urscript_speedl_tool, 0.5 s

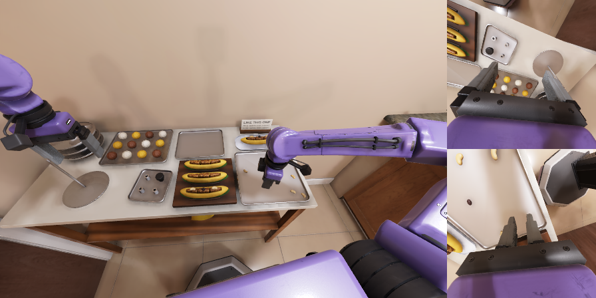R 159 498 283, -1 100 0, -23 0 -97, 23. L -407 326 270, 0 100 0, -98 0 -22, 94. Base. Camera 591, 0 74 67, 100 0 0

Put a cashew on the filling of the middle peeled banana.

speedl(in_tool([0.117, -0.037, 0.038, 0.00, 0.00, 0.20]), a=5) # right
rq_move(192) # right
speedl(in_tool([0.000, 0.000, 0.000, 0.00, 0.00, 0.00]), a=5) # left
rq_move(0) # left
set_base([0.000, 0.000, 0.000])
